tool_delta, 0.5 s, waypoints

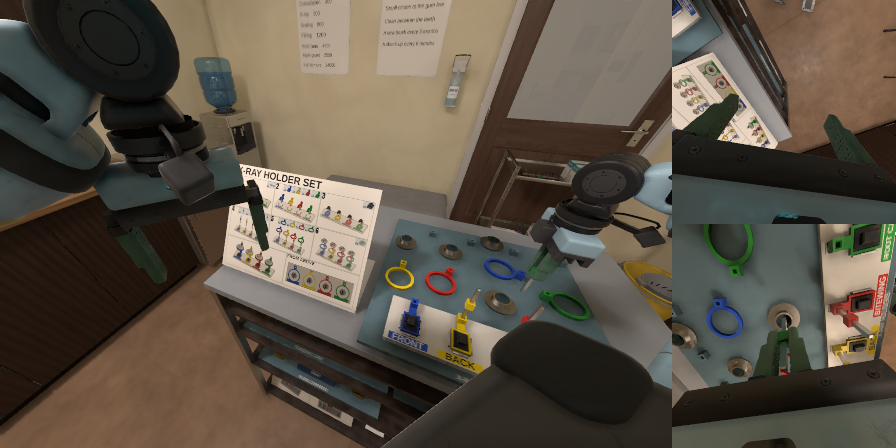R 419 354 318, 0 100 0, -38 0 -92, 13. L -154 198 207, 0 100 0, -89 0 -45, 110. Base. Camera 1358, 0 59 81, 100 0 0

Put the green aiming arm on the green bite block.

R573587509499500500494 L500500500500500500500 B500500500
